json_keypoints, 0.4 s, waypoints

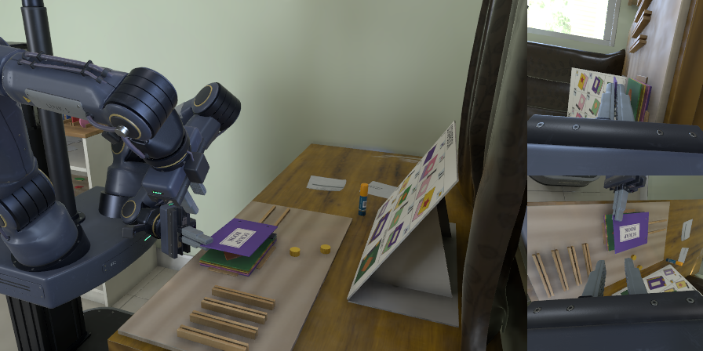R 495 -231 217, -4 59 -81, -2 81 59, 26. L 440 -99 54, 95 -32 2, 0 -7 -100, 2. Base. Camera 838 -817 510, -33 88 -35, 93 36 1
{"right": {"points": [500.6, -301.4, 313.6, 495.8, -249.2, 203.2, 495.1, -212.0, 230.5]}, "left": {"points": [326.2, -60.4, 51.3, 439.8, -99.7, 43.2, 439.8, -98.2, 65.0]}, "base": [0.0, 0.0, 0.000]}

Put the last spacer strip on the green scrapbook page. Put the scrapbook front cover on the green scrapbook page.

{"right": {"points": [500.5, -301.5, 313.6, 495.8, -249.2, 203.2, 495.1, -212.1, 230.5]}, "left": {"points": [325.5, -62.7, 43.8, 439.5, -100.9, 36.5, 439.5, -99.5, 56.5]}}
